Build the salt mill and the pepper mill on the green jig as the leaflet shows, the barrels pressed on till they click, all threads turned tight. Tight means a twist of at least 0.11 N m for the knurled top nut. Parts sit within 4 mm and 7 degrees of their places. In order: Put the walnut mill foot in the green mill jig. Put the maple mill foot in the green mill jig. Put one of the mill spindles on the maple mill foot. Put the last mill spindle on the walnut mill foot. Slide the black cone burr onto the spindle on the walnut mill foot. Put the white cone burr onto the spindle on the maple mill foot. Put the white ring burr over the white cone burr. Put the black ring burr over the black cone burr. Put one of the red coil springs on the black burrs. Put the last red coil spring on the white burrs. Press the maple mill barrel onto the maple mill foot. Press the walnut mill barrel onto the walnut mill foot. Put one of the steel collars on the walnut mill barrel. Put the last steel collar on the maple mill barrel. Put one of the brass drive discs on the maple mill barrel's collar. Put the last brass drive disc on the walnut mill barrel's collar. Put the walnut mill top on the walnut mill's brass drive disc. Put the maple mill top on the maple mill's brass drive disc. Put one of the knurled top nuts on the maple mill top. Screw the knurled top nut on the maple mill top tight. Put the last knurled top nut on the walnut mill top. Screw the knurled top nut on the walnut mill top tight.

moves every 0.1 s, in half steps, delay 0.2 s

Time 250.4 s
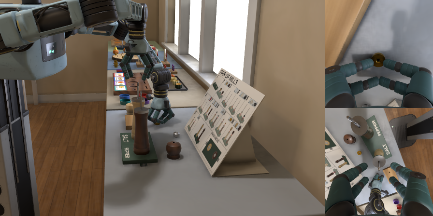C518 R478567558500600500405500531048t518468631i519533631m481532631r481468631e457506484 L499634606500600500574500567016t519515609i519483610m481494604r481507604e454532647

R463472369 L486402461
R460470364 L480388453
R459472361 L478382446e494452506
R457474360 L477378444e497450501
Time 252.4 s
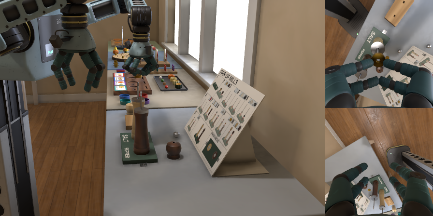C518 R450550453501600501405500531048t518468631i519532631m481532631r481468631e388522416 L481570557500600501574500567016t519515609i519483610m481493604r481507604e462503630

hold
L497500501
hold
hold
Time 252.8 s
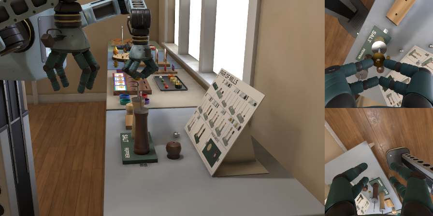C518 R448549447500600501405500531048t518468631i519532631m481532631r481468631e385524417 L481572556500600500574500567016t519515609i519483610m481493604r481507604e462504629

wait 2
R498498506 L499500504
R499498508 L498500506
L497500508
hold
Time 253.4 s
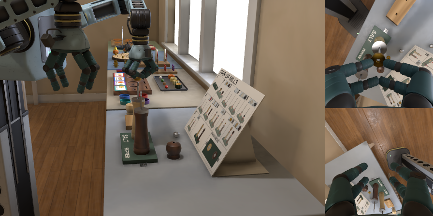C518 R448549447500600500405500531048t518468631i519533631m481532631r481468631e385524417 L481572556500600500574500567016t519515609i519483610m481493604r481507604e462504629

hold
hold
L497500501
L499502502i500515488m500503498r500497498
L499506502t500492496
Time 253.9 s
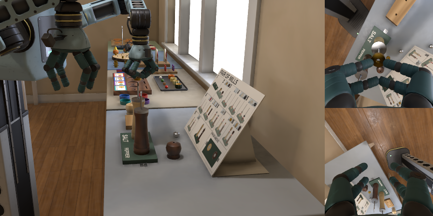C518 R448549448500600500405500531048t518468631i519532631m481532631r481468631e385524417 L481572556500600500574500567016t519515609i519483610m481493604r481507604e462504630

L499510502
L499512502t500491495m500503498r500497498
L499512504t500491494
L499512504i500514490
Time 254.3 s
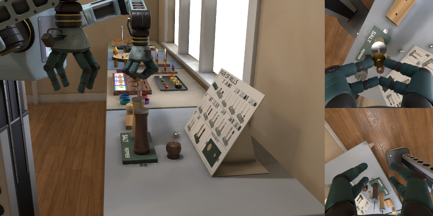C518 R448549448500600500405500531048t518468631i519532631m481532631r481468631e385524417 L481573556500600500574500567016t519516611i519484609m481494604r481506604e462504629

L499512504
L499514504
hold
L497506501
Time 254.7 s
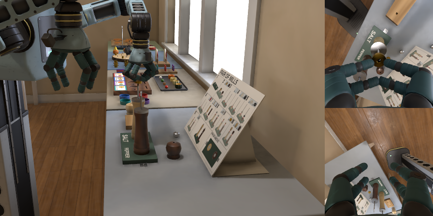C518 R448549448500600500405500531048t518468631i519533631m481532631r481468631e385524417 L481576556500600500574500567016t519516611i519484609m481494604r481506604e463505629

hold
hold
hold
L497510501t500490493i500513491
L499524504
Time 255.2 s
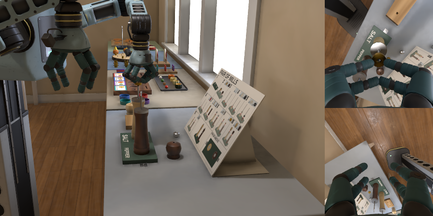C518 R448549448500600500405500531048t518468631i519533631m481532631r481468631e385524417 L481577556500600500574500567016t519516611i519484609m481494604r481506604e463506629

L499544504
L499558504
L497558503
L497548501
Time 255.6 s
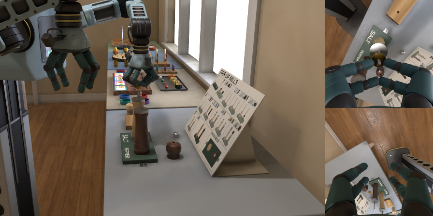C518 R448549448500600500405500531048t518468631i519532631m481532631r481468631e385524417 L481581556500600500574500567016t519516611i519484609m481494604r481506604e463507629

L497534501
L497522501
hold
hold
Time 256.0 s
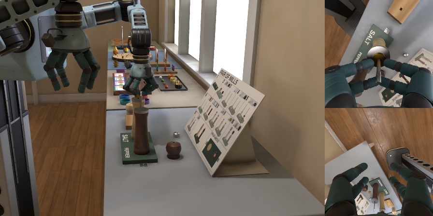C518 R448549448500600500405500531048t518468631i519533631m481532631r481468631e385524417 L481589556500600500574500567016t519516611i519484609m481494604r481506604e465511628

hold
hold
Lt500492494i500510494
Lt500497498i500504498m500501499r500499499
Lt500501500i500499500m500499500r500501500
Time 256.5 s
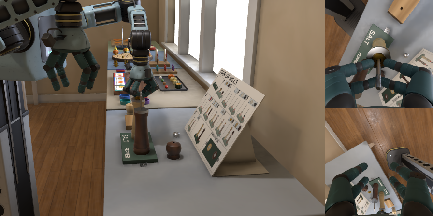C518 R448549448500600500405500531048t518468631i519532631m481532631r481468631e385524417 L481590556500600500574500567016t519516610i519484609m481494604r481506604e465512628

Lt500504500i500497499m500497500r500503500
Lt500506500i500494499m500495500r500505500
Lt500510500i500491502m500485503r500515503
Lt500507500i500494501m500485504r500515504
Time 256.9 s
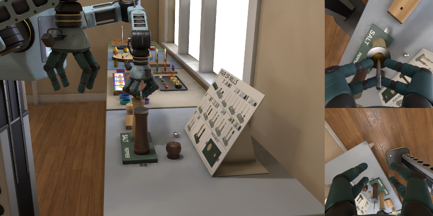C518 R448549448500600500405500531048t518468631i519532631m481532631r481468631e385524417 L481590556500600500574500567020t519518610i519482609m481492604r481508605e465512628

Li500496501m500487504r500512504
hold
Lm500496502r500504502
Lt500499499r500502501
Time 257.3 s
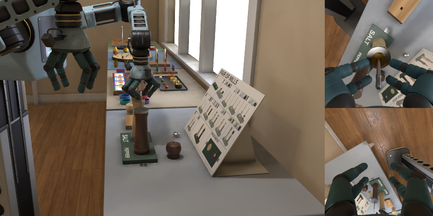C518 R448549448500600500405500531048t518468631i519532631m481532631r481468631e385524417 L481590556500600500574500567035t519526610i519475610m481478608r481523608e465512628

L499490502
L499478502
L499458504
L497440503
L497428503
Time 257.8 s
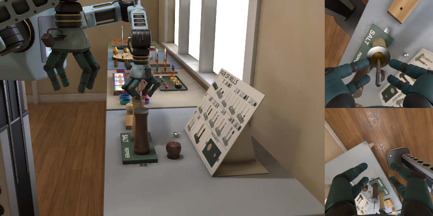C518 R448549448500600500405500531048t518468631i519532631m481532631r481468631e385524417 L482589556500600500574500567034t519525609i519475610m481475610r481525610e465511628

L497426501
L497436501
L497452501e494476500
L499472502
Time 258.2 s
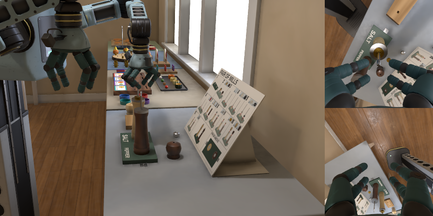C518 R448549448500600500405500531048t518468631i519532631m481532631r481468631e385524417 L481579557500600500574500567034t519525609i519475610m481475610r481525610e463507629

hold
hold
hold
L497498503
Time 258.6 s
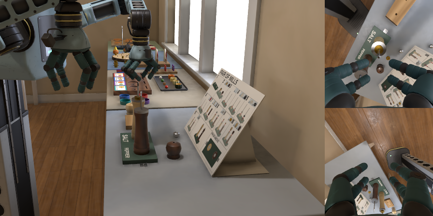C518 R448549448500600500405500531048t518468631i519532631m481532631r481468631e385523417 L481573556500600500574500567034t519525609i519475610m481475610r481525610e462504630

hold
L502500501500502500500t500501501m500499501r500501501
L511500498500504500500
L529508491500508500500
L551522481500516500500
L570544473500524500500
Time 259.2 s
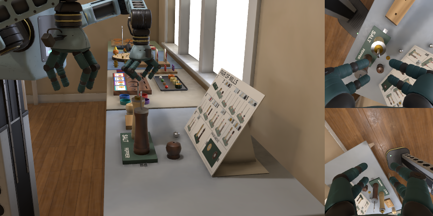C518 R448549448500600500405500531048t518468631i519532631m481532631r481468631e385523417 L482573556500600500575500566035t519526610i519475610m481474610r481525610e463504629

L585566468500530500500
L586588466501532498500
L581602468499534497500
L568614475499534497500
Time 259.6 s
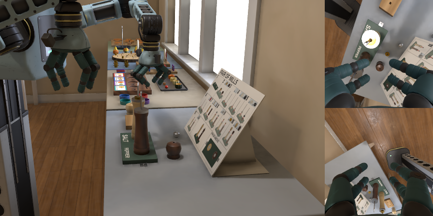C518 R448549448500600500405500531048t518468631i519532631m481532631r481468631e385523417 L492578552499600500582501557035t519526610i519475610m481474611r481526610e466508623

L555624481499534497500
L542632487499534497500
L533636490499534497500
L524628491499530497500
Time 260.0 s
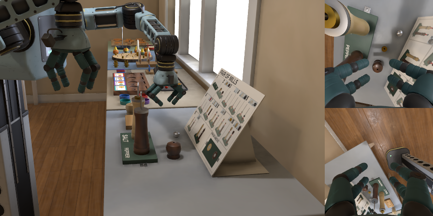C518 R448549448500600500405500531048t518468631i519532631m481532631r481468631e385523417 L504596547499600500591501541035t519526610i519475610m481474611r481526610e470519612

L517614493499524496500
L511590498499516496500
L506562500
L501536503499504497500
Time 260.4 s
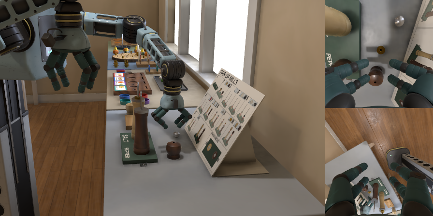C518 R448549448500600500405500531048t518468631i519532631m481532631r481468631e385523417 L510617545499600501597501525035t519526610i519475610m481474611r481526610e471532604

hold
hold
hold
hold
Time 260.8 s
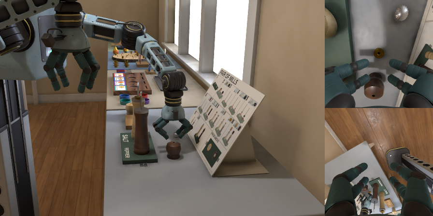C518 R448549448500600500405500531048t518468631i519532631m481532631r481468631e385523417 L510625545500600500598500521035t519526610i519475610m481474611r481526610e470537601

hold
L499504502
L499512502
L497522501
L497532501
